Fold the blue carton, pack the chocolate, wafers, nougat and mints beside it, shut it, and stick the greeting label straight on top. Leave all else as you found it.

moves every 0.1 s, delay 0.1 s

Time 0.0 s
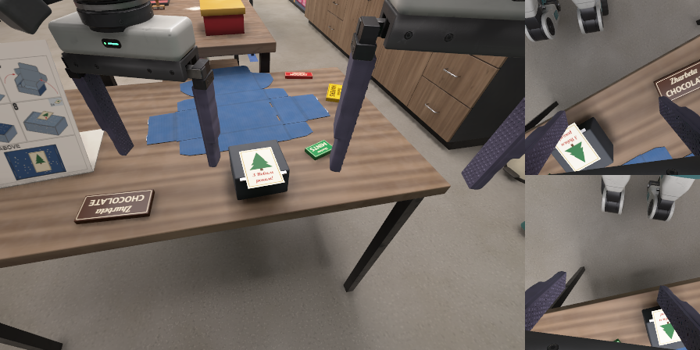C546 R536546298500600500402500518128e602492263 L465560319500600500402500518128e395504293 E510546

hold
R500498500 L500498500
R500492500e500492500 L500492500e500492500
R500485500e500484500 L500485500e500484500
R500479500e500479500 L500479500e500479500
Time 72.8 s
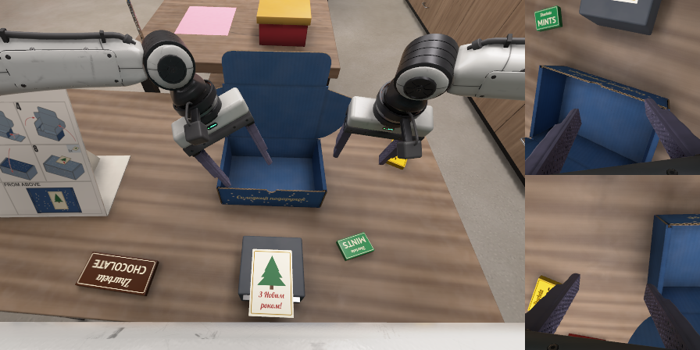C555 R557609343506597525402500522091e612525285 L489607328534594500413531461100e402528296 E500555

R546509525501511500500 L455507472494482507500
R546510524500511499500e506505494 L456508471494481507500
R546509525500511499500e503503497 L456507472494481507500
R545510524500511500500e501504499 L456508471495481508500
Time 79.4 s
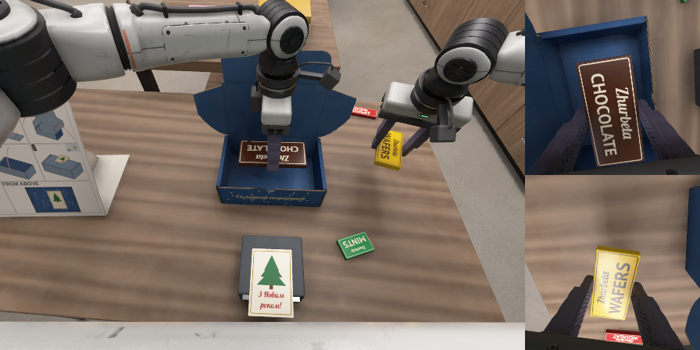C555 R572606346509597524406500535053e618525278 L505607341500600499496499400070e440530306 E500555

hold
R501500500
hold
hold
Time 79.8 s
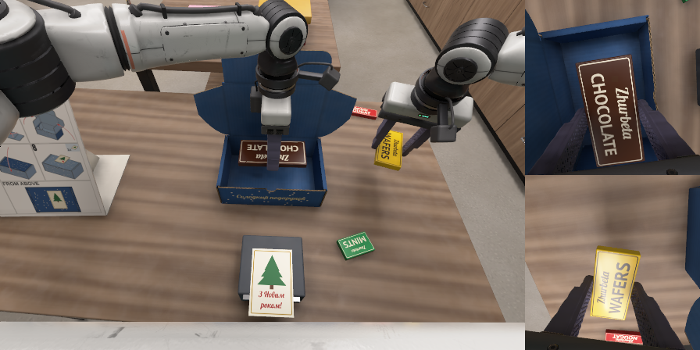C555 R572606346509597524406500535053e619525278 L505607342500600500496500400070e440530306 E500555

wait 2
L501522502
L501542504e509520500
L501543504
L501532502
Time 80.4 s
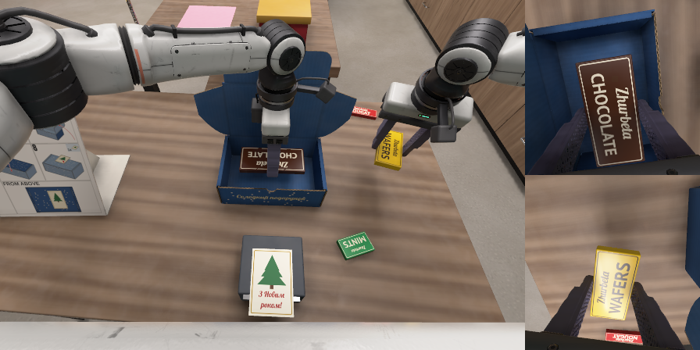C555 R572607346509597524406500535053e619526278 L505617342500600499496499400070e441535306 E500555

L500529500
L500527500
L500521500
L500514500
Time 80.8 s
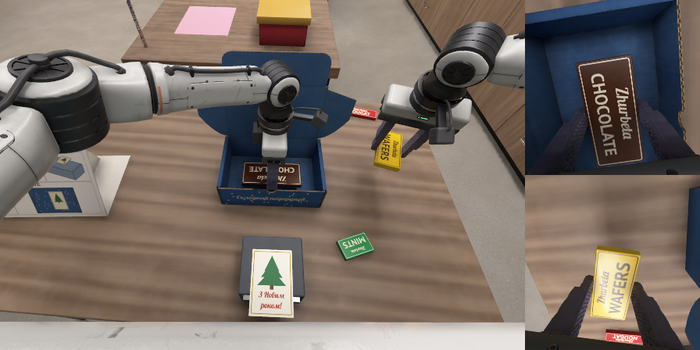C555 R572607346509597524406500535053e619526278 L505631343500600500496500400070e444543305 E500555

L500508500
L500505500500500500512
hold
hold
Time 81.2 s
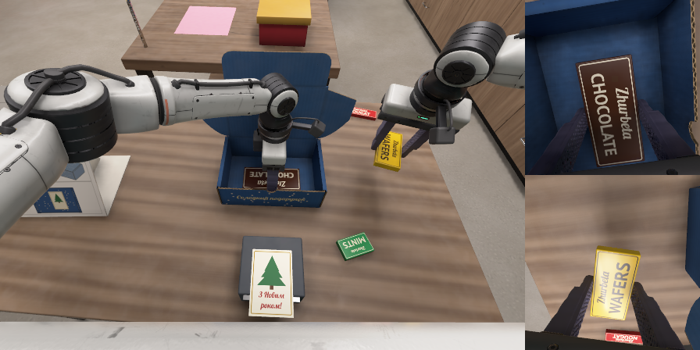C555 R572607346509597524406500535053e619526278 L505635343500600500496500400070e445546304 E500555

hold
hold
hold
hold
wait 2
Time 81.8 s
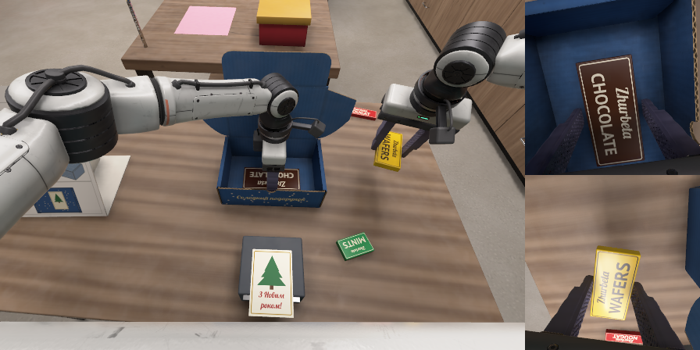C555 R572607346509597524406500535053e619526278 L505635343500600500496500400082e445546304 E500555

hold
L500498500
L500485500
L500470500e493481503
L500463500e493477503
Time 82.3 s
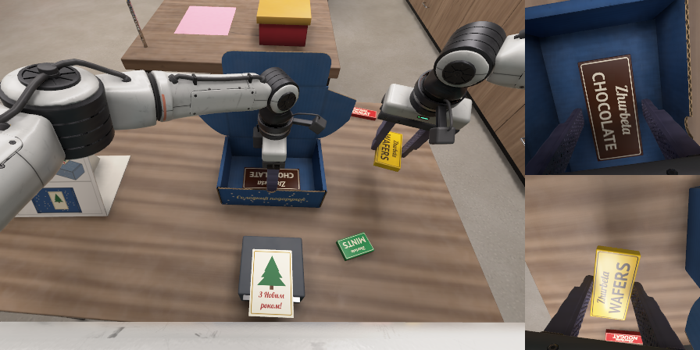C555 R572607346509597524406500535053e619526278 L505631343500600500496500400082e444544304 E500555

L500462499e494479502
L499459499e493476501
R497500500 L494458499
R480500499500497500500 L479465498
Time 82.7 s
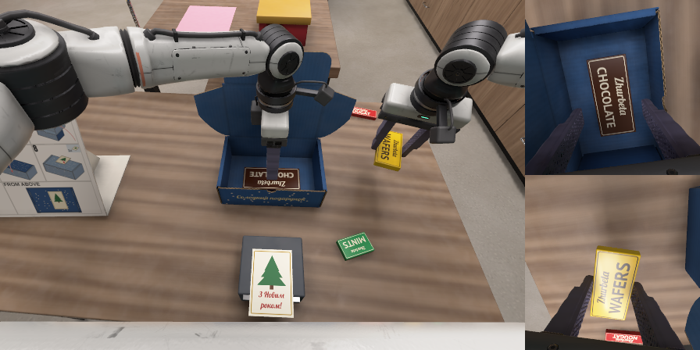C555 R572607346509597524406500535053e619526278 L505613343500600500496500400082e441534306 E500555

R461500498500493500500 L463478496
R451500498500491500500 L455489496
R451500498500491500500 L452496496
R452501497500492500500e474497522 L452499495e457495489
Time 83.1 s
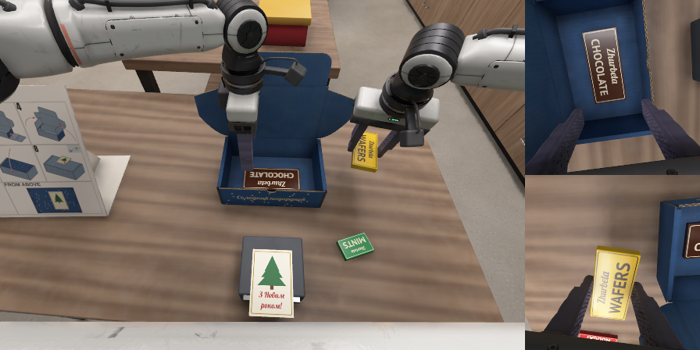C555 R556607345507597525403500525053e613526285 L489605341500600500496500400082e426528305 E500555

R452501497500492500500e472496521 L452500495e459494487
R452500498500492500500e471500520 L452500495
R451500498500492501500e469501519 L452499495
R452501498500491501500e468499517 L452500495
